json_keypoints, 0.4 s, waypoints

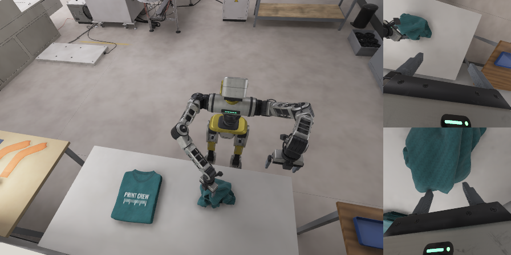R 541 -75 144, 17 0 -99, 56 82 10, 72. L 496 253 529, 0 0 -100, 0 100 0, 110. Base. Camera 940 -22 1391, -57 -17 -81, -20 98 -6
{"right": {"points": [520.4, -75.2, 262.2, 514.9, -112.8, 139.4, 566.4, -37.1, 148.3]}, "left": {"points": [496.4, 252.5, 649.2, 496.4, 317.5, 529.2, 496.5, 187.5, 529.2]}, "base": [0.0, 0.0, 0.000]}

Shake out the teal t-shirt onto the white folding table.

{"right": {"points": [526.6, -72.1, 216.1, 522.2, -109.2, 93.3, 571.8, -33.3, 102.4]}, "left": {"points": [496.0, 252.7, 649.2, 495.9, 317.7, 529.2, 496.1, 187.7, 529.2]}}
